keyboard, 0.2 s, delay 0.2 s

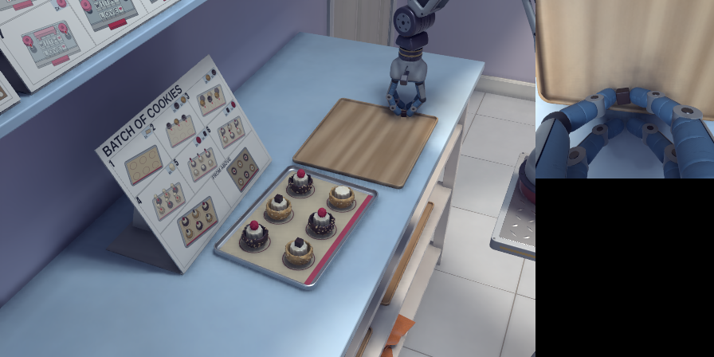R 331 862 1440, 0 100 0, -95 0 31, 12, tips 18 -15 147, 18 13 147, -18 9 147, -18 -9 147. Camera 1743, -3 60 80, 100 5 0

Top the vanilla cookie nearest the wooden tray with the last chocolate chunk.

> r18 s1 q1 x12 thumb 0 3 -1 index 0 -6 -2 middle 0 -2 -3 ring 0 2 -3
